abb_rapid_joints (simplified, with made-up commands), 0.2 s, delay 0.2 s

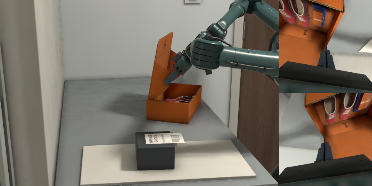R joints 123 35 -121 119 -115 65 94, 515 -134 160, 66 -2 -75, 5 100 1, 2. L joints 102 33 -97 116 -122 83 89, 511 94 161, 65 3 -76, -5 100 -1, 2. Torso joints 326. Base. Camera 80 1605 600, 32 -90 -30, -94 -34 -1
T_ROB_R: MoveAbsJ [122.8,35.2,-120.5,118.6,-115.0,64.9,94.0], v10, fine, tool0;
T_ROB_R: g_MoveTo 2.1;
T_ROB_L: MoveAbsJ [102.4,33.1,-96.7,116.1,-121.6,83.1,89.2], v10, fine, tool0;
T_ROB_L: g_MoveTo 2.1;
Set_torso [326.3];
Set_base [0.0,0.0,0.0];

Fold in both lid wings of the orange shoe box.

T_ROB_R: MoveAbsJ [116.2,34.6,-126.1,130.4,-146.3,74.6,116.5], v300, fine, tool0;
T_ROB_R: g_MoveTo 0.2;
T_ROB_L: MoveAbsJ [97.1,33.1,-105.3,128.0,-150.2,88.4,105.6], v300, fine, tool0;
T_ROB_L: g_MoveTo 0.0;
Set_torso [325.3];
Set_base [0.1,0.0,0.0];
